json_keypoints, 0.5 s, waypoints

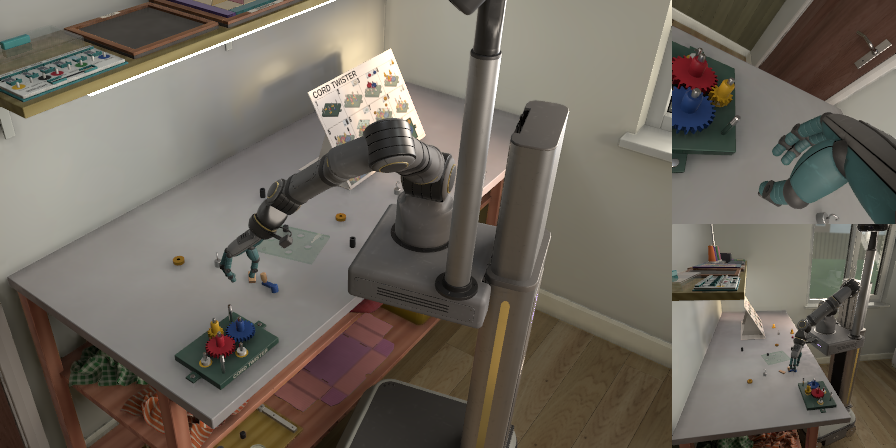R 410 235 92, 0 1 -100, 84 55 1, 29, tips 12 18 105, 20 60 106, 5 60 105. Base. Camera -271 1338 1110, 31 -76 -57, -92 -38 0
{"arm": {"points": [410.7, 233.3, 212.0, 390.0, 221.5, 91.9, 430.9, 248.2, 92.2], "thumb": [12.3, 18.5, 104.7], "index": [20.4, 59.7, 105.5], "middle": [5.2, 60.1, 105.3]}, "base": [0.0, 0.0, 0.000]}

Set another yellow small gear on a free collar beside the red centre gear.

{"arm": {"points": [413.9, 26.1, 208.4, 391.5, 17.0, 88.3, 436.1, 37.0, 88.4], "thumb": [12.5, 19.0, 104.7], "index": [20.3, 59.4, 105.5], "middle": [5.1, 59.8, 105.3]}, "base": [0.1, 0.0, 0.000]}
